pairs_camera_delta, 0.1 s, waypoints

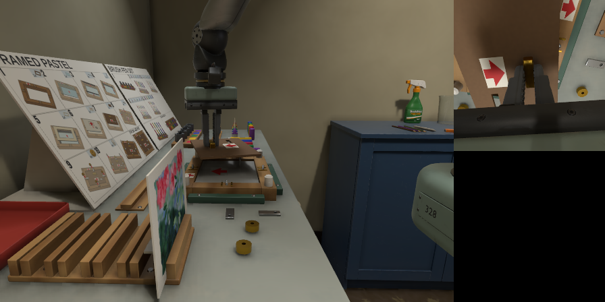R -36 -24 674, 0 97 23, -97 5 -23, 11. Base. Camera 219, 0 -97 -23

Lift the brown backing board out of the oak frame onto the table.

position x=-30 y=-19 z=+78 rotation rx=+0.0 ry=-35.0 rz=-8.5 grip=-11 | base forward=+0 left=+1 turn_left=+0.0
